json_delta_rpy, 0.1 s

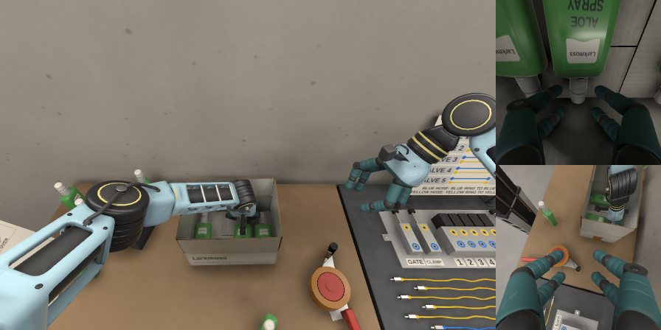R 401 -251 347, -13 49 -86, 97 26 0, 40, tips 19 -28 131, 19 28 131, -19 28 131, -19 -28 131. L 530 16 41, 29 1 -96, -1 100 0, 45, tips 18 30 131, 19 -30 131, -19 -28 131, -19 28 131. Base. Head 0 49. Camera 132 -2 757, 66 0 -75, 0 -100 0

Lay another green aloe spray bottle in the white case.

{"left": {"position": {"x": -0.6, "y": 0.6, "z": 1.3}, "grip": 0.39, "middle": {"middle_x": 0.0, "middle_y": -1.2, "middle_z": 0.3}, "ring": {"ring_x": 0.0, "ring_y": -1.4, "ring_z": 0.6}}}
